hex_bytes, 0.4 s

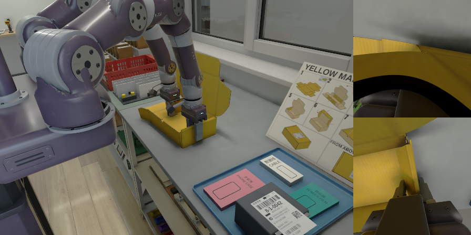R 38 513 797, 3 100 -3, 54 -4 -84, 36. L -58 528 1012, 1 100 0, 53 0 -85, 7. Base. Camera 1323, -3 48 88, 100 6 0

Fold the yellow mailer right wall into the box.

8008038027FE7FD7FCBDC800800800800800800FFF800800800
